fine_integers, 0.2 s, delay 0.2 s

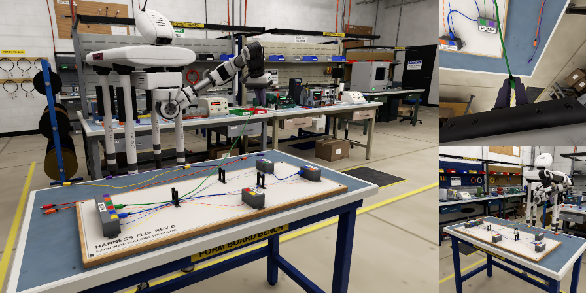R 676 209 307, -4 33 -94, -99 -15 -1, 11. Base. Camera 1488 -806 437, -71 66 -25, 68 73 -1
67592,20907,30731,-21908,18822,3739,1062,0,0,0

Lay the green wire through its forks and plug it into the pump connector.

67259,24275,25565,-21861,18746,3741,0,0,-5,-4
